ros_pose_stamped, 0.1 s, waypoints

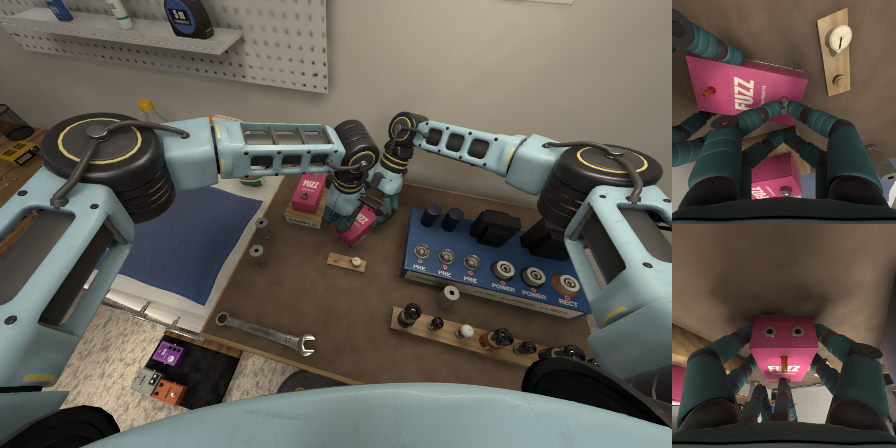R 503 -123 31, -29 35 -89, -77 -63 0, 54, tips 19 -35 131, 19 35 131, -19 35 131, -19 -35 131. L 467 -52 61, 6 6 -100, -76 64 0, 3, tips 19 10 128, 19 -10 129, -19 -6 128, -19 5 128. Base. Camera 125 -7 552, 56 -5 -83, -9 -100 0
right_pose: {position: {x: 0.5031, y: -0.1225, z: 0.0309}, orientation: {x: -0.879, y: 0.415, z: 0.212, w: 0.101}}
right_gripper: {position: 0.0542}
right_thumb: {thumb_x: 0.0186, thumb_y: -0.0352, thumb_z: 0.1305}
right_index: {index_x: 0.0186, index_y: 0.0352, index_z: 0.1311}
right_middle: {middle_x: -0.0186, middle_y: 0.0350, middle_z: 0.1310}
right_ring: {ring_x: -0.0186, ring_y: -0.0355, ring_z: 0.1310}
left_pose: {position: {x: 0.4673, y: -0.0516, z: 0.0608}, orientation: {x: -0.421, y: 0.906, z: 0.017, w: 0.039}}
left_gripper: {position: 0.0032}
left_thumb: {thumb_x: 0.0186, thumb_y: 0.0095, thumb_z: 0.1282}
left_index: {index_x: 0.0186, index_y: -0.0099, index_z: 0.1292}
left_middle: {middle_x: -0.0186, middle_y: -0.0058, middle_z: 0.1279}
left_ring: {ring_x: -0.0186, ring_y: 0.0054, ring_z: 0.1279}
base: {forward: 0.0000, left: 0.0000, turn_left: 0.000}

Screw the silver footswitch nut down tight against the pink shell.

right_pose: {position: {x: 0.5035, y: -0.1228, z: 0.0302}, orientation: {x: -0.879, y: 0.416, z: 0.211, w: 0.099}}
right_gripper: {position: 0.0390}
right_thumb: {thumb_x: 0.0186, thumb_y: -0.0211, thumb_z: 0.1285}
right_index: {index_x: 0.0186, index_y: 0.0113, index_z: 0.1251}
right_middle: {middle_x: -0.0186, middle_y: 0.0122, middle_z: 0.1260}
right_ring: {ring_x: -0.0186, ring_y: -0.0133, ring_z: 0.1270}
left_pose: {position: {x: 0.4679, y: -0.0513, z: 0.0641}, orientation: {x: -0.403, y: 0.914, z: 0.018, w: 0.039}}
left_gripper: {position: 0.0000}
left_thumb: {thumb_x: 0.0186, thumb_y: 0.0019, thumb_z: 0.1250}
left_index: {index_x: 0.0186, index_y: 0.0074, index_z: 0.1217}
left_middle: {middle_x: -0.0186, middle_y: 0.0058, middle_z: 0.1220}
left_ring: {ring_x: -0.0186, ring_y: -0.0068, ring_z: 0.1220}
base: {forward: 0.0001, left: 0.0000, turn_left: 0.000}
